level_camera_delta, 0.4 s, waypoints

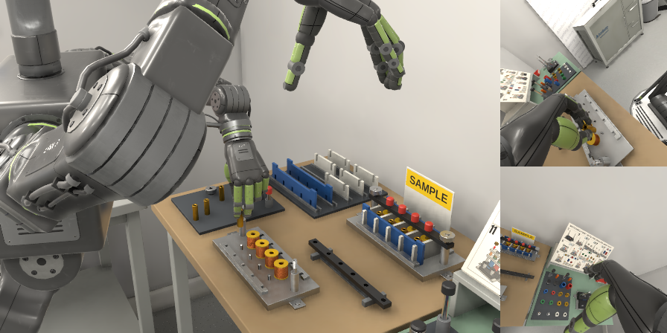R 101 208 678, 0 100 0, 99 0 11, 96, tips 15 -12 123, 21 106 124, 4 106 125, -13 107 122, -28 104 102. L -38 584 1026, -2 100 0, -30 -1 95, 5, tips 15 -36 125, 24 -56 125, 7 -56 125, -10 -41 61, -21 -40 55. Base. Camera 1542, -1 43 90, 100 3 0

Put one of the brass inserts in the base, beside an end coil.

R499500501500500500500t500500500 L500534498499501500495t500494498i499502500m500502499r500500500l500500500 B500500500
